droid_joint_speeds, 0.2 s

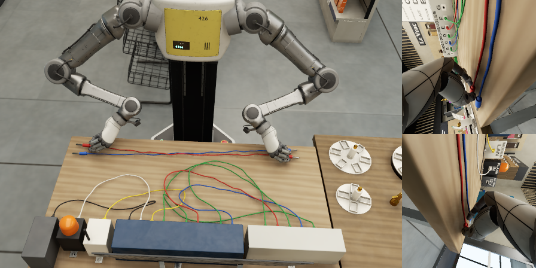R joints 21 58 -77 127 -18 -113 56, 424 -399 15, -2 -83 -56, 100 -2 0, 12, tips 15 31 134, 17 70 135, 7 47 77, -11 44 71. L joints 19 59 -72 124 -19 -108 53, 443 411 17, 1 83 -56, -100 0 -1, 5, tips 16 -34 133, 23 -61 133, 7 -48 68, -11 -46 61. Torso joints 751. Base. Camera 1385 49 1246, -65 0 -76, -3 100 3

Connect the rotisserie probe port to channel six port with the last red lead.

[0.00, 0.00, 0.00, 0.00, 0.00, 0.00, 0.00, 0.89, 0.000, 0.000, 0.000, 0.000, 0.000, 0.000, -0.004, -0.003, 0.006, 0.000, 0.000, 0.000, 0.00, 0.00, 0.00, 0.00, 0.00, 0.00, 0.00, 0.92, 0.000, -0.007, 0.003, -0.026, -0.016, 0.003, -0.005, 0.001, 0.052, 0.000, 0.010, 0.042, 0.000, 0.000, 0.000, 0.00]
